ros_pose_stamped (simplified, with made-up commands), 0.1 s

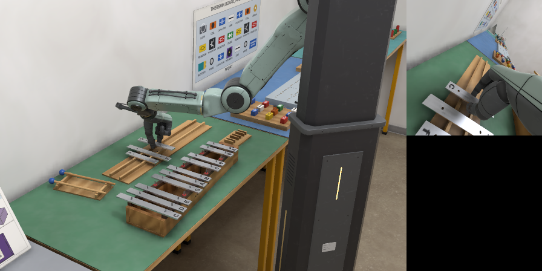R 440 416 47, 2 -1 -100, 67 -74 2, 8, tips 20 36 148, 21 75 150, 9 53 78, -13 50 69. Base. Camera -1387 787 994, 86 -26 -44, -28 -96 3
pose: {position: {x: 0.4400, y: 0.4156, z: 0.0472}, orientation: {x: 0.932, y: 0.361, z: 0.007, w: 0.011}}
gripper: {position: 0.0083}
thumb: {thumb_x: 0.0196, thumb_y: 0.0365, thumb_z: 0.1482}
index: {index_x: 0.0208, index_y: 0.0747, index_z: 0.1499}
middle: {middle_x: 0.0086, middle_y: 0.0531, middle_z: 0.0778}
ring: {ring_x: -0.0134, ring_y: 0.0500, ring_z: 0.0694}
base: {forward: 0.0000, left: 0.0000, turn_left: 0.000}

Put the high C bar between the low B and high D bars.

pose: {position: {x: 0.4260, y: 0.4124, z: 0.0666}, orientation: {x: 0.904, y: 0.428, z: 0.008, w: 0.010}}
gripper: {position: 0.0000}
thumb: {thumb_x: 0.0205, thumb_y: 0.0457, thumb_z: 0.1461}
index: {index_x: 0.0220, index_y: 0.0658, index_z: 0.1476}
middle: {middle_x: 0.0085, middle_y: 0.0535, middle_z: 0.0764}
ring: {ring_x: -0.0135, ring_y: 0.0513, ring_z: 0.0677}
base: {forward: 0.0000, left: -0.0001, turn_left: 0.000}
